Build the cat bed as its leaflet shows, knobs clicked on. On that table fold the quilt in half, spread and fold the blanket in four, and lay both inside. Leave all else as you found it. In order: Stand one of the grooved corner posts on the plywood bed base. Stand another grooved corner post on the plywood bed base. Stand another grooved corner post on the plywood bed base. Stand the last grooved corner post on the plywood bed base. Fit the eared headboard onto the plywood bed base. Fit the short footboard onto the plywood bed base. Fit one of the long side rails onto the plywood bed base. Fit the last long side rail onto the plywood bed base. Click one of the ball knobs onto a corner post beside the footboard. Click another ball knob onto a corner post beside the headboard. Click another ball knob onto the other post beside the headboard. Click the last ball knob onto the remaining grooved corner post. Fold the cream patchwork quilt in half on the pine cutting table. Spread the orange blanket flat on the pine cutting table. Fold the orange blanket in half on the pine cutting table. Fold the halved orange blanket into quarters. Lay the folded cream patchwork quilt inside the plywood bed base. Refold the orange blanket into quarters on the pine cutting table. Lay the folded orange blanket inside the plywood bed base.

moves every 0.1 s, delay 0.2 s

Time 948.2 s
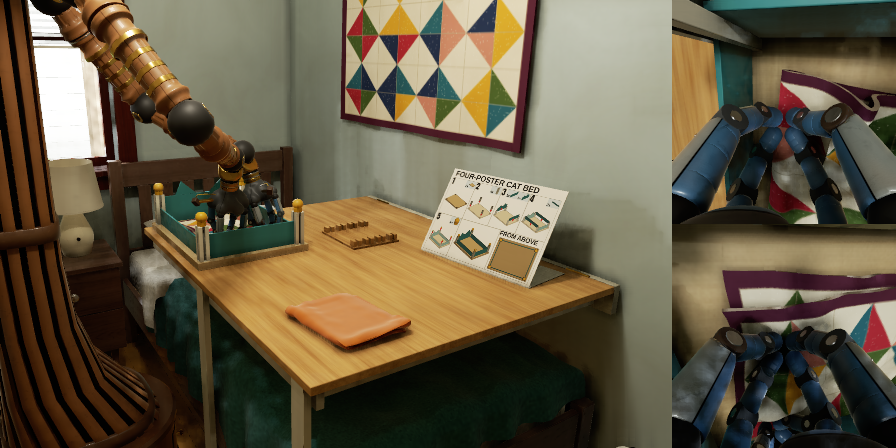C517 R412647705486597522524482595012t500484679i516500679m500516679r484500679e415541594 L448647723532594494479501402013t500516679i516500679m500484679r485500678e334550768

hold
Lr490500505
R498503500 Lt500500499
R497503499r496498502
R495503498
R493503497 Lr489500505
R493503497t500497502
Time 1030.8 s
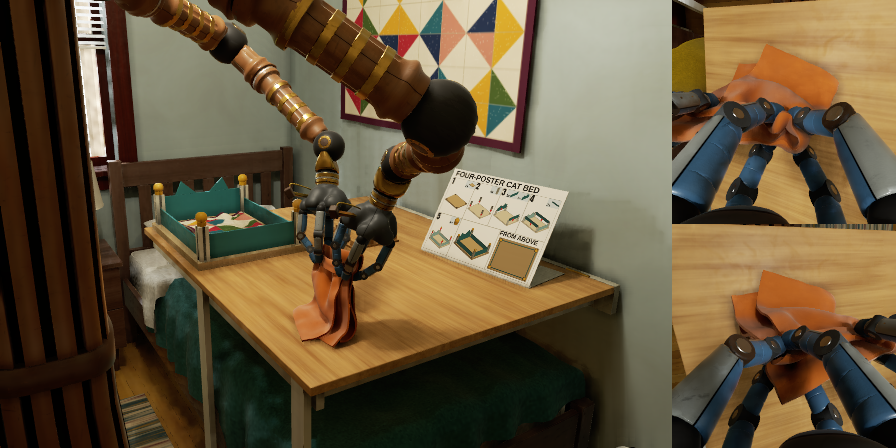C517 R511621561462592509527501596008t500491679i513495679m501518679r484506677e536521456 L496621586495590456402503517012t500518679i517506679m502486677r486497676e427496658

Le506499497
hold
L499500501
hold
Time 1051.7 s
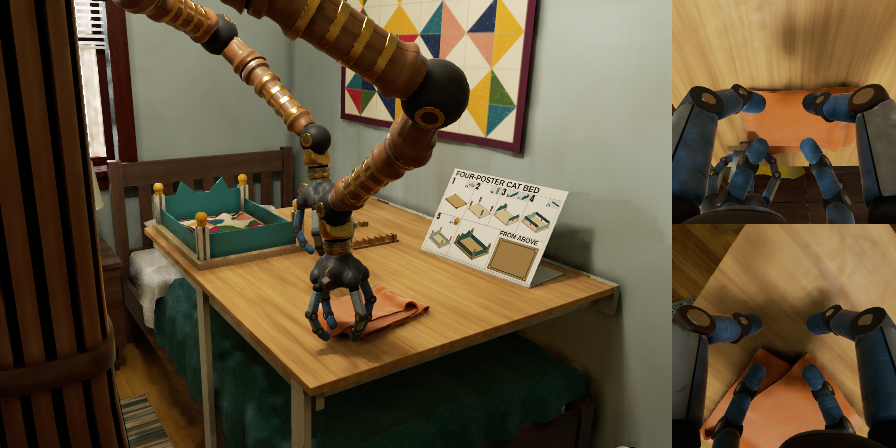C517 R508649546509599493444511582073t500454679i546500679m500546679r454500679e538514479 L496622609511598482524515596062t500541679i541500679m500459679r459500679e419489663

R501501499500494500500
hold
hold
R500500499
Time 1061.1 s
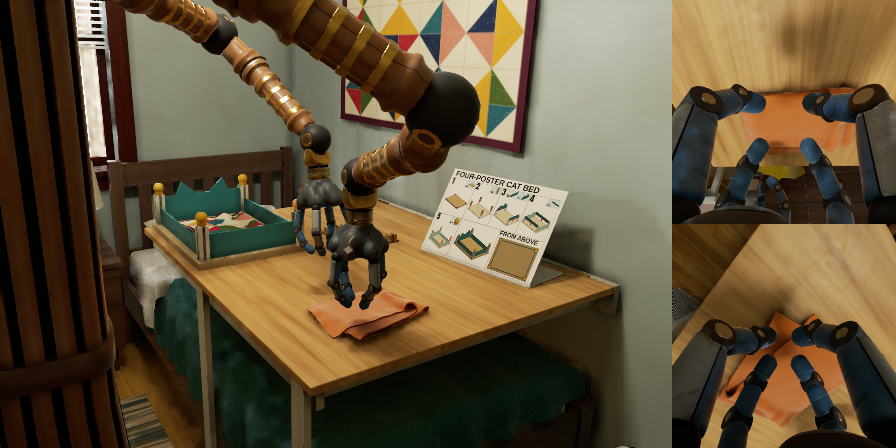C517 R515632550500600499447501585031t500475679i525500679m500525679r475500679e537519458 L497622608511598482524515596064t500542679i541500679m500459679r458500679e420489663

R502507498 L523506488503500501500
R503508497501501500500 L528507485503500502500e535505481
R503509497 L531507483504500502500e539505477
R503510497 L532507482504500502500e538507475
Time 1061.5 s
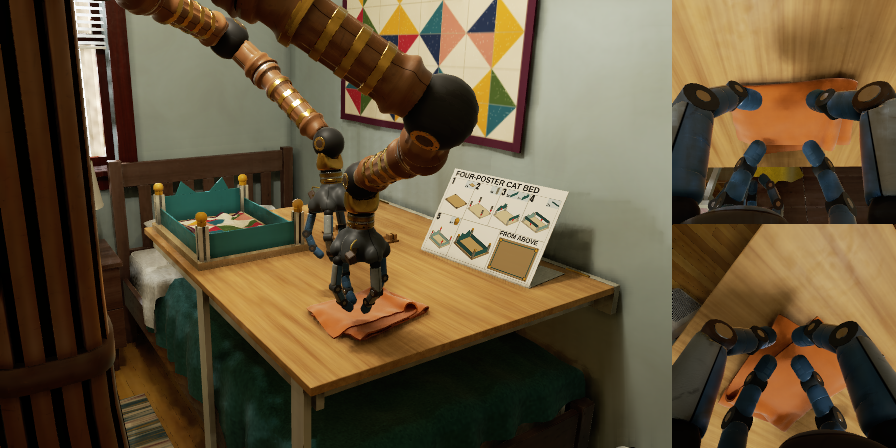C517 R516635549500600500448500585031t500475679i525500679m500525679r475500679e537520458 L507624603508599486524512596072t500546679i546500679m500454679r454500678e431492657

R503510497 L532508482504500502500e537508473
R503509497 L533508483504500501500e534508472
R503509497 L532507483504500501500e533508470
R503510498 L532507483504500501500e532508468
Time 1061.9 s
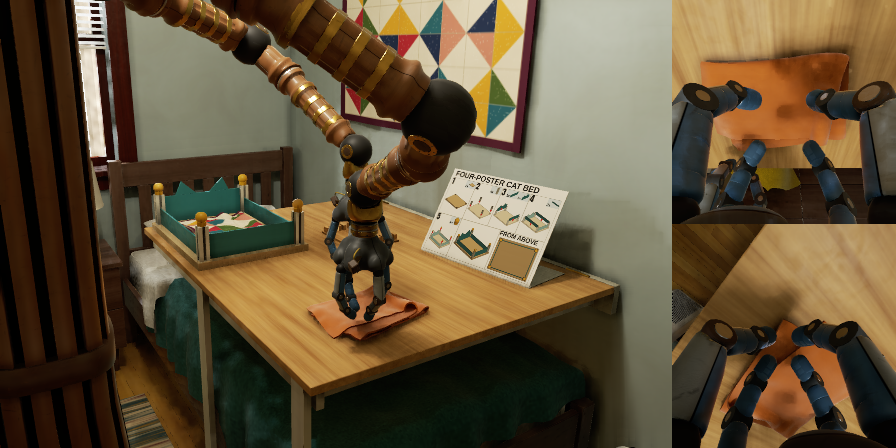C517 R518639548500600500448500585031t500475679i525500679m500525679r475500679e536521457 L522628596505600491524508597072t500546679i546500679m500454679r454500678e447496644

R502510498 L532508483504500502500e531510465
R502509498 L532508483504500502500e530511462
R503509498 L532508483504500501500e528510460
R503509498 L530512484503500501500e525515457
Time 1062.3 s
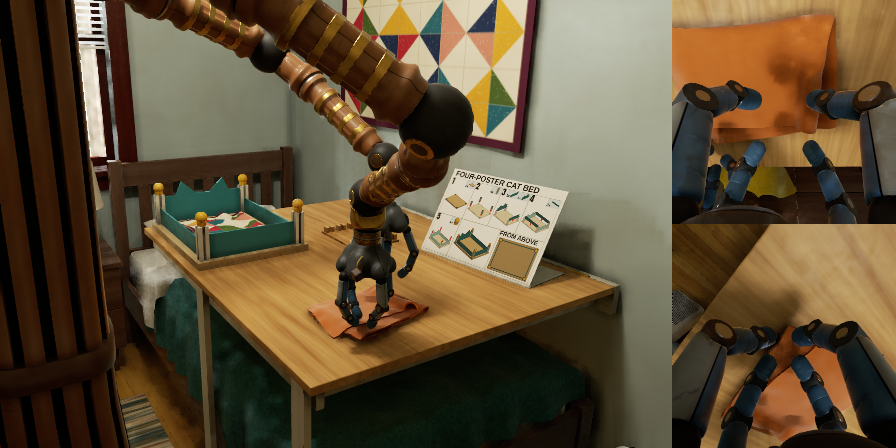C517 R519643547500600500448500585031t500475679i525500679m500525679r475500679e535523457 L536631588501600497523503597072t500546679i546500679m500454679r454500678e460500629

R502509498 L528517486502500500500e521518456
R502508498 L522520489
R501507499 L517519493501500499500
R501506499 L512516496
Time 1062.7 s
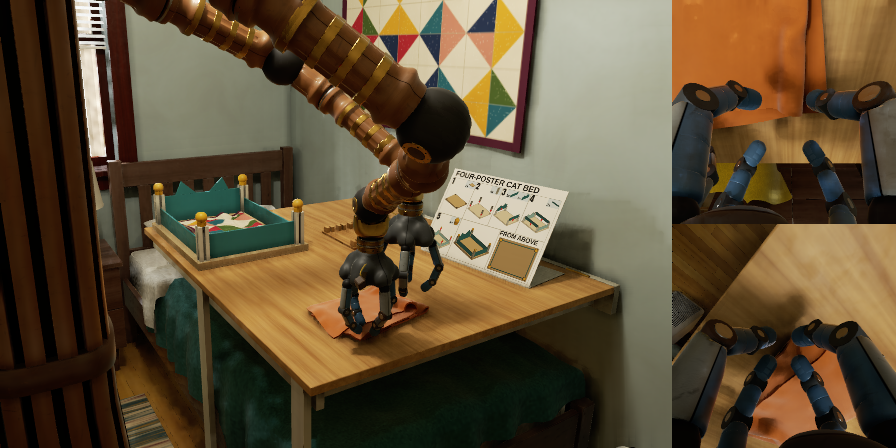C517 R521647546500600500448500585031t500475679i525500679m500525679r475500679e534524457 L549638581499600499523501597072t500546679i546500679m500454679r454500678e468508610

R500504499 L507512497
R499502500 L503506499
hold
hold
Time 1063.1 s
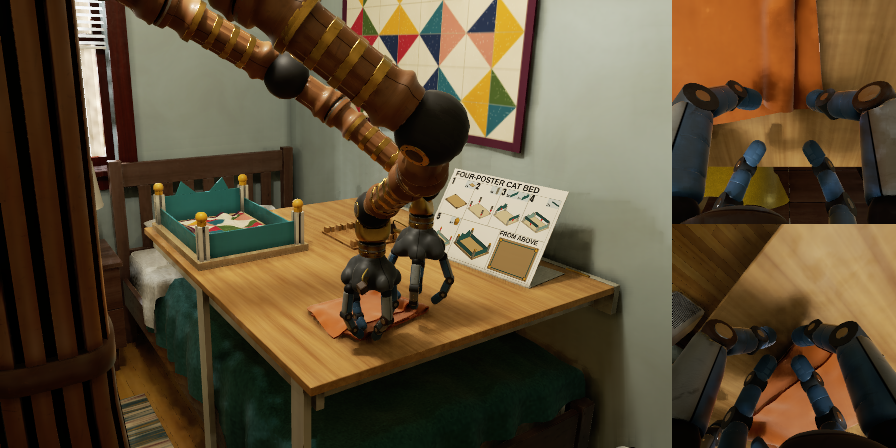C517 R522649546500600500448500585031t500475679i525500679m500525679r475500679e533525458 L553643579499600500523501597072t500546679i546500679m500454679r454500678e470513600

hold
hold
hold
hold
R498500501 L498499501
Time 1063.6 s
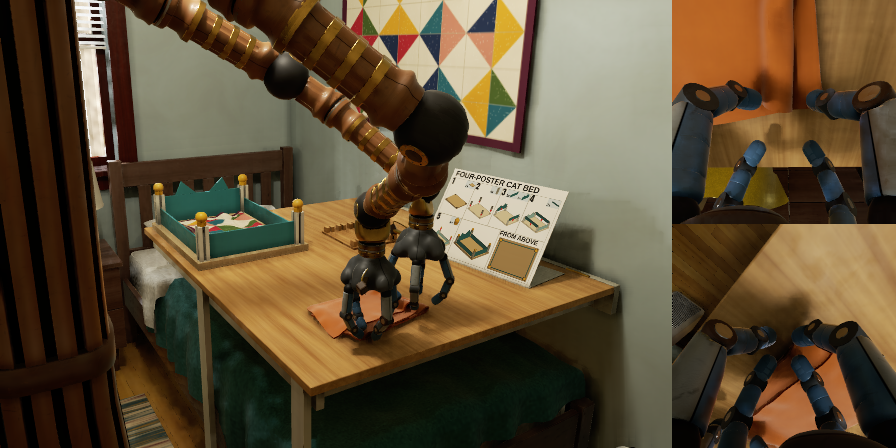C517 R522649546500600500448500585031t500475679i525500679m500525679r475500679e533525458 L553643580500600500523500597072t500546679i546500679m500454679r454500678e470513600

hold
L498500501
hold
hold
R499502500 L497503499
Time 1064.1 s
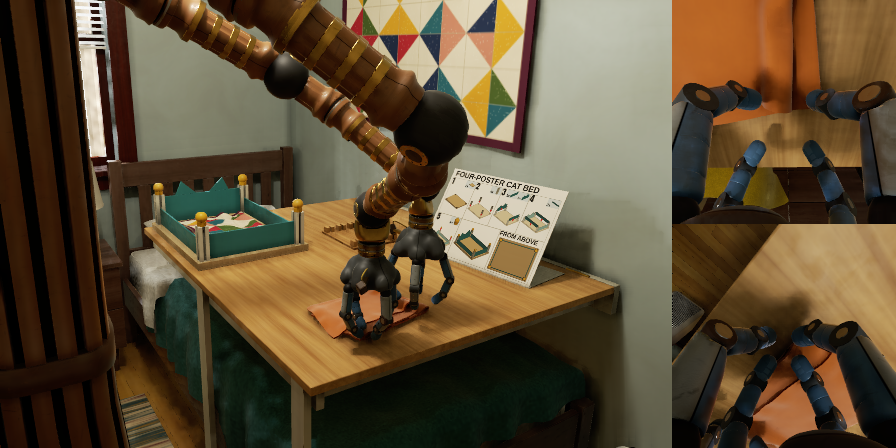C517 R522649546500600500448500585031t500475679i525500679m500525679r475500679e533525458 L553643580500600500523500597072t500546679i546500679m500454679r454500678e470513600

R499504500 L497507499
R499505500 L497509498
R499504500 L497509498
R498504500 L496508498
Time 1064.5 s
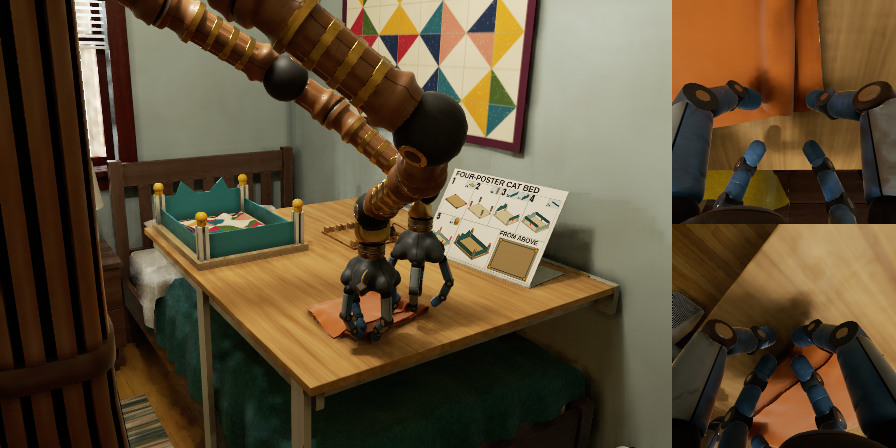C517 R522650546500600500448500585031t500475679i525500679m500525679r475500679e533526458 L553646580500600500523500597072t500546679i546500679m500454679r454500678e470515598

R498504500 L496508498
R499505500 L497508499
R499504500 L497508498
R499502500 L497505499
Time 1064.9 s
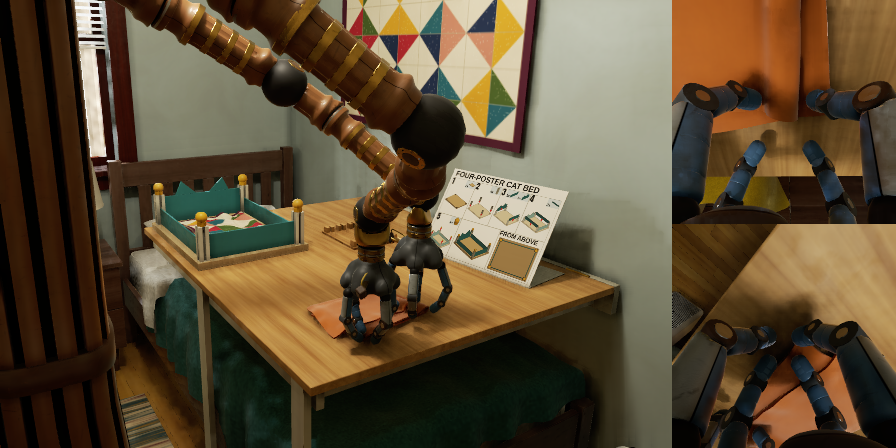C517 R522652546500600500448500585031t500475679i525500679m500525679r475500679e532526458 L552649579500600500523500597072t500546679i546500679m500454679r454500678e469518595

hold
R499501500
hold
Li500499500
R499501500
Rm500501500
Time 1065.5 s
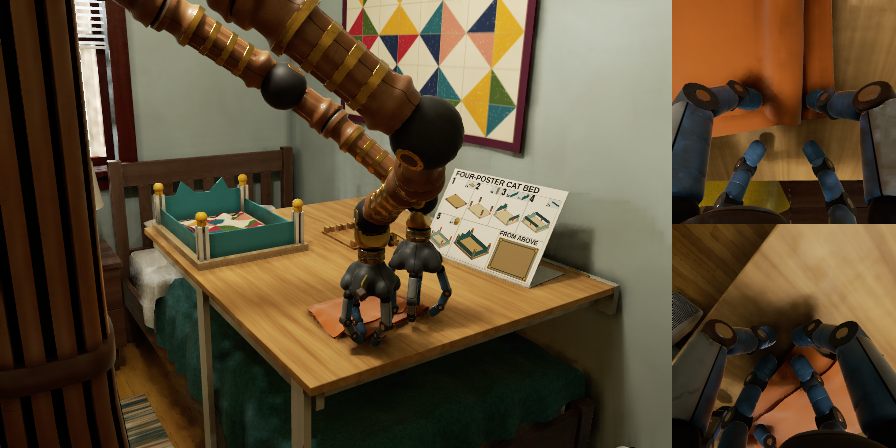C517 R522653546500600500448500585031t500475679i525500679m500525679r475500679e532527459 L552651579500600500523500597072t500546679i546500679m500454679r454500678e469519594

hold
R499501500
Li501499500
Li501499500
Li501499501
R498502500
hold
Rm500501501
R499501500
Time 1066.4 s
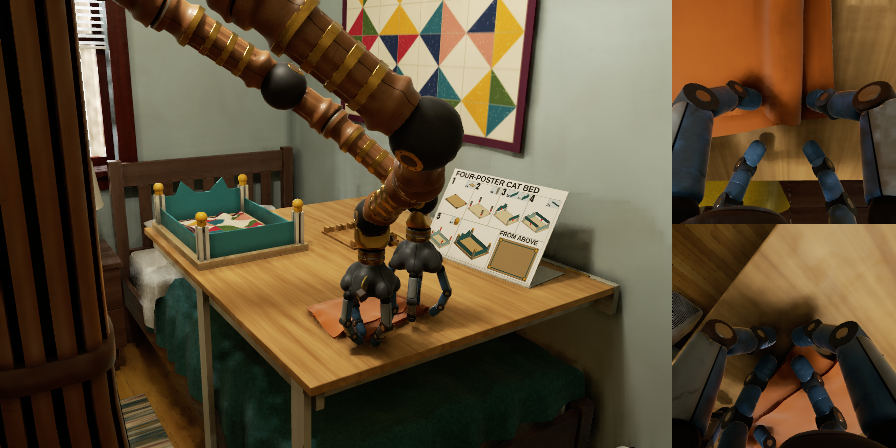C517 R522653546500600500448500585031t500475679i525500679m500525679r475500679e532527459 L552651579500600500523500597072t500546679i546500679m500454679r454500678e469519594

hold
hold
R499502500
hold
R499502500 Li501498500
hold
hold
R499502500
R499503500 Li501500500
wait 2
R499503500
R499504500m500502502
hold
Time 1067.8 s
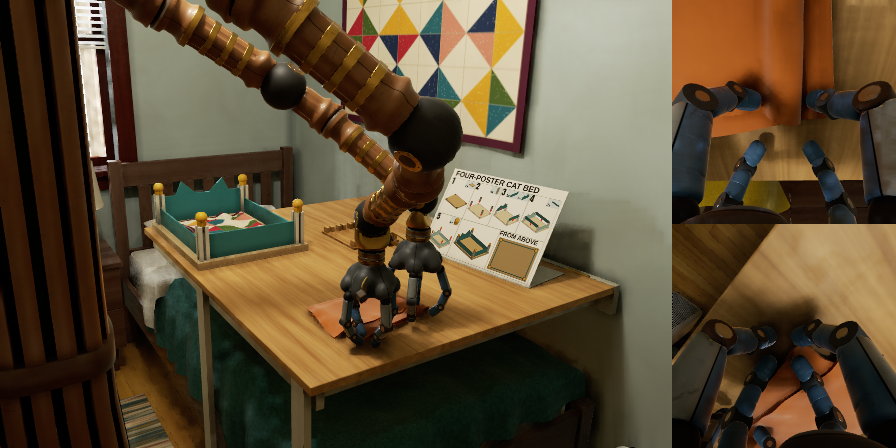C517 R522653546500600501448499585031t500475679i525500679m500525678r475500679e532527459 L552651579500600500523500597072t500546679i546499679m500454679r454500678e469519594

hold
R499504499 Li501500500
R499505499
Rm500504502
Li501501500
Rm501505502 Li501501501
hold
Rm501505503 Lt500498500i499500500m500502500r502500500
Rm501505503 L498501501t500496500i495500500m500504500r504500500
Rm500506503 L498501502t500496500m500504500
L498501502t500496500i495500500m500504500r504500500
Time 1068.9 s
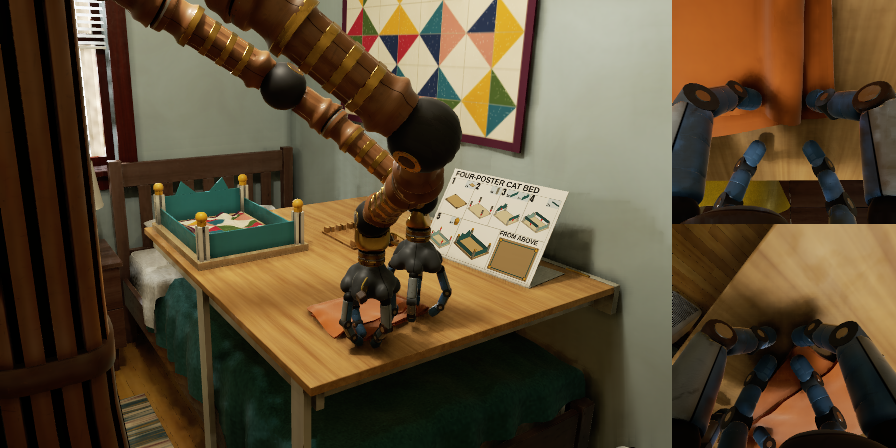C517 R522654546500600501448499585030t500475679i525500679m500524678r475500679e531528459 L552651578500600500523500597070t500545679i546500679m500455679r454500678e469519594

L498501503t500496500i495500500m500504500r504500500
L498501503t500496500i495500500m500504500
L498501503t500496500i495500500m500504500r504500500
Rm501507504 L498500503t500496500i495501499m500505500r504500500
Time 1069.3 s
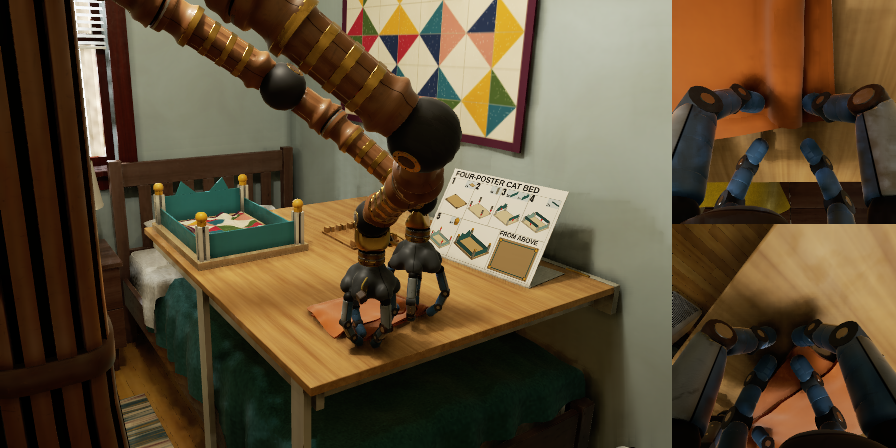C517 R522654546500600501448499585030t500475679i525500679m500525678r475500679e531528458 L551651579500600500523500597060t500540679i541499679m500460679r459500678e469519594

L498500503t500496500i494501499
Lt500496500i495501500m500505500r504500500
L498501502t500496500i496501500m500505500r504500500
L498500503t500496500i495501500m500505500r504500500
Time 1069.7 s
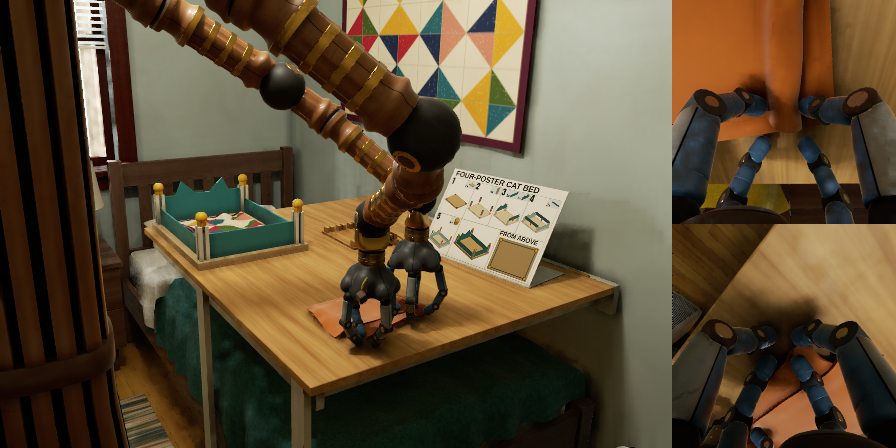C517 R522654546500600501448499585031t500475679i525500679m500525679r475500679e531527458 L551651580500600500523500597050t500535679i536499679m500465679r463500678e468519595

L498500503t500496500i494502500m500505500r504500500
Rm500508504 L498501503t500496500m500505500r504500500
L498501503t500496500i494502499m500505500r504500500
L498500503t500496500i493502499m500505500r504500500
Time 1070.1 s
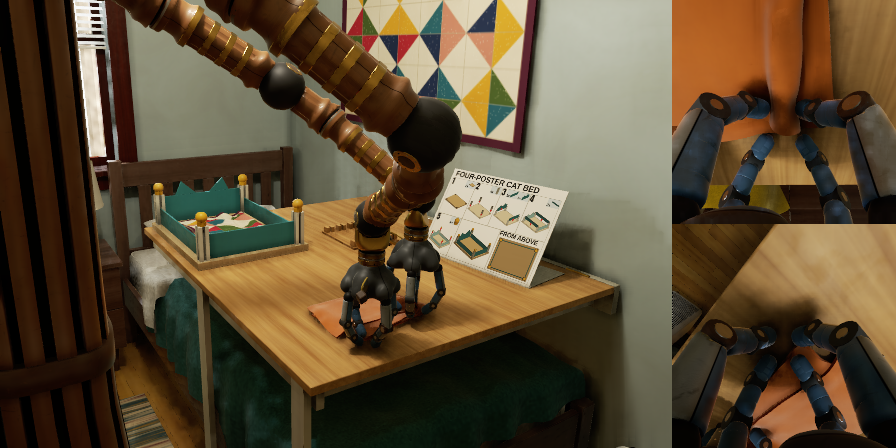C517 R522654546500600501448499585031t500475679i525500679m500525679r475500679e531527458 L551651581500600500523500597039t500529679i532498679m500470679r468500678e468519596

L498500503t500496500m500506499r504500500
L498501503t500496500i495502500m500506500r504500500
L498501502t500496500i495502500m500505500r504500500
L498501502t500495500i495502500m500505500r504500500
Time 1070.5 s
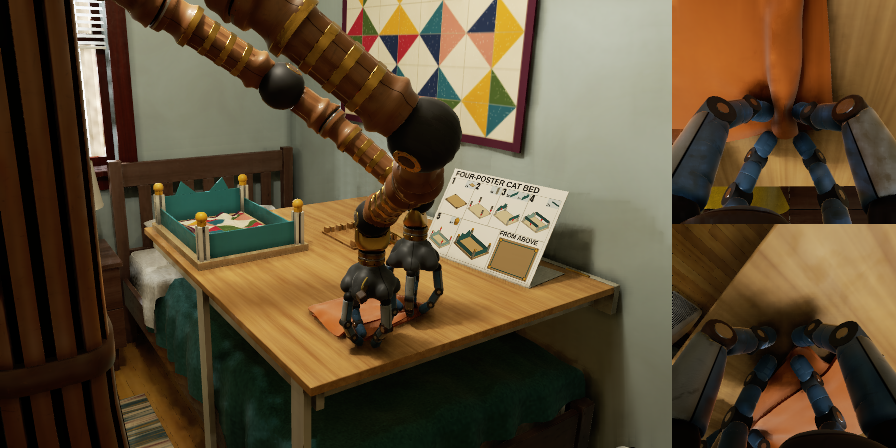C517 R522654546500600501448499585031t500475679i525500679m500525679r475500679e531527458 L550651582500600500523500597028t500524679i526498679m500476679r473500679e468519597

Rm501509504 L498500503t500495500i494502499m500506499r505500500
L498501503t500495500i494502499m500506499r505500500
L498501503t500495500i494501500m500506500r505500500
L497501503t500495500i495501500m500505500r505500500
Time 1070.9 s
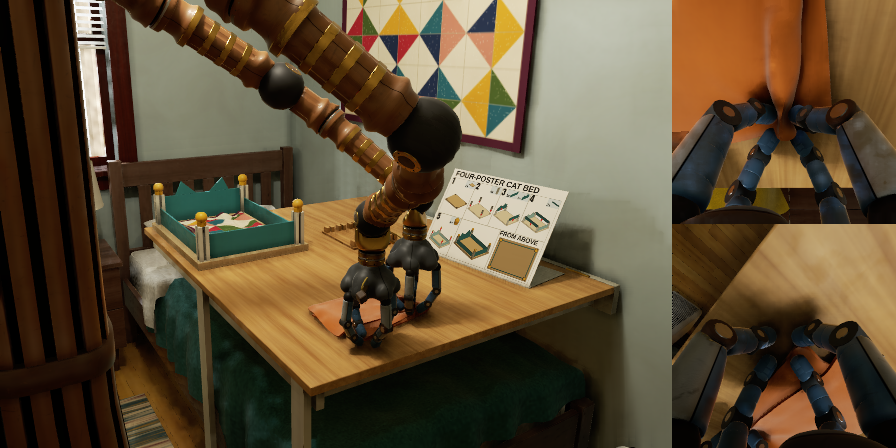C517 R522654546500600501448499585031t500475679i525500679m500525679r475500679e531527458 L550651583500600500523500597018t500519679i521499679m500482679r477500679e467519597

Lt500494500i494502500m501506500r505500500
L498501502t500493499i492502499m501508499r506500500
Lt500492498i492502498m501508498r506500499
Lt500496498i496502498m501504498r507500499
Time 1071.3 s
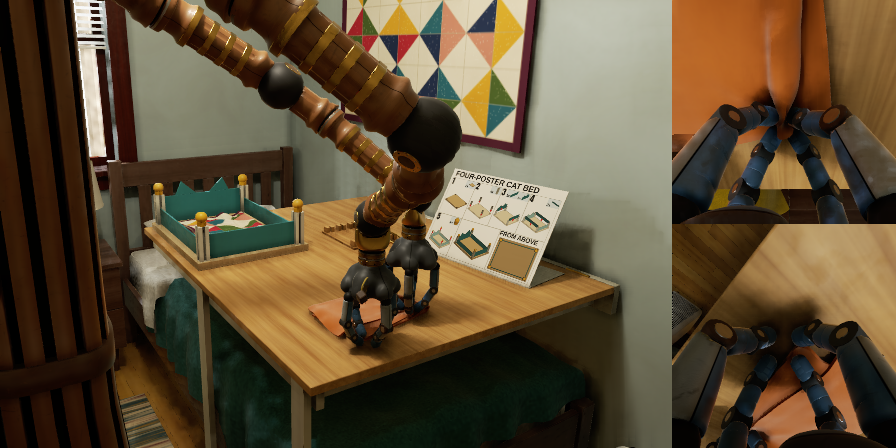C517 R522654546500600501448499585031t500475679i525500679m500525679r475500679e531527458 L550651584500600500523500597011t500515681i518498681m499485681r482500679e467519598

Rm500509503 Lr507500499
Rm500510503
Lr507500499
Lr508500501
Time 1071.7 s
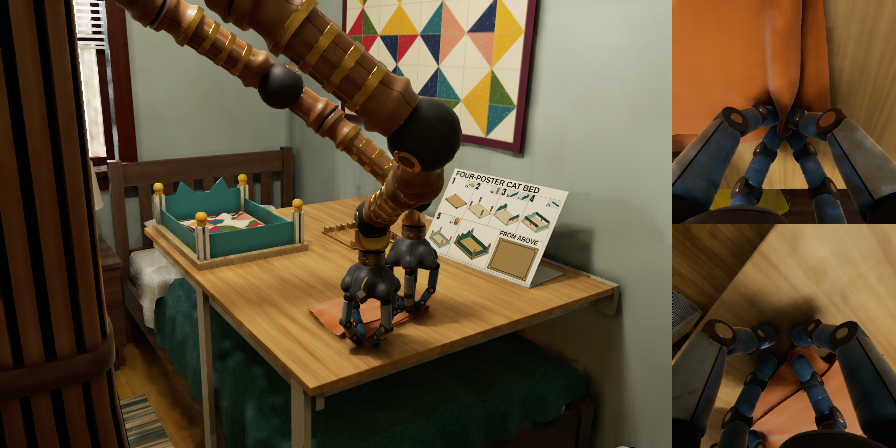C517 R522654546500600501448499585031t500475679i525500679m500525679r475500679e531528458 L550651584500600500523500597008t500514680i518498681m498487681r487500680e467519598

Rm500509504 Lr509500500
L498501501i494502497m501504498r510500498
Rm500509505 Lt500487493i481502490m501518490r518500487
Lt500478487i468502480m500531480r530501476
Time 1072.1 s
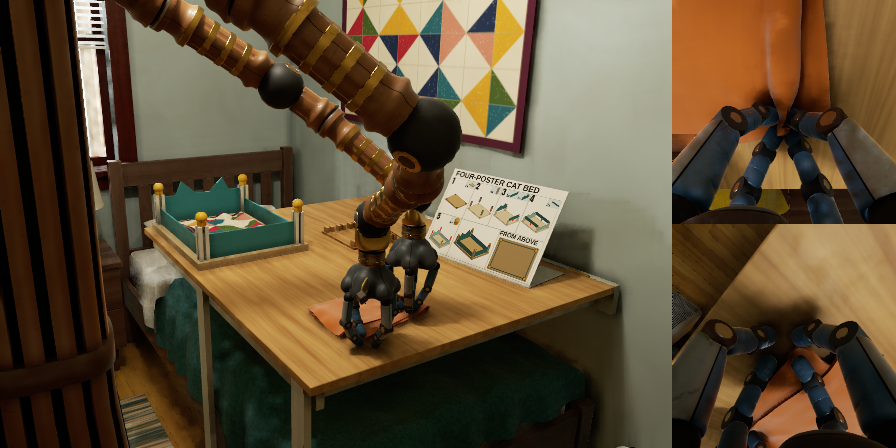C517 R522654546500600501448499585032t500475679i525500679m500526678r475500679e531528459 L550651584500600500523500597008t500514680i519498681m499486681r491499683e467519599

Lt500473481i459502470m500539470r538501466
Lt500474482i460502471m500538471r537500468
Lm500537472
Lr537500470
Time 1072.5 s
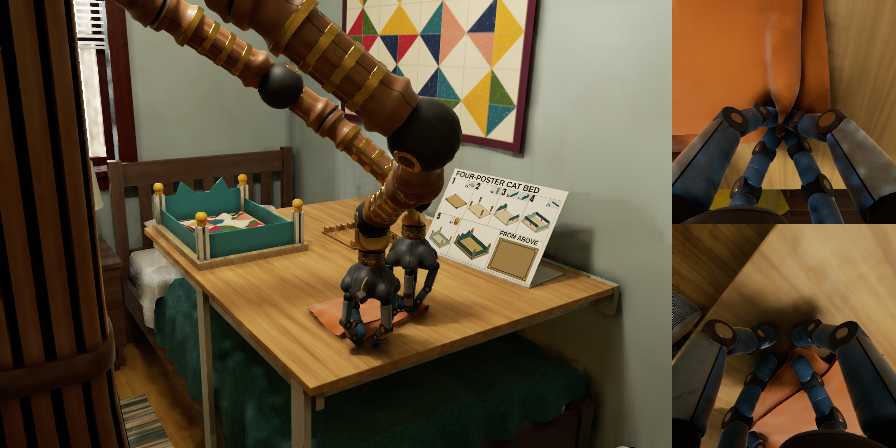C517 R522654546500600501448499585031t500475679i525500679m500525679r475500679e531527458 L550651584500600500523500597003t500512679i517498680m500488679r493500680e467519599

L500498501e504495499
L502493503
L502493503
hold
hold
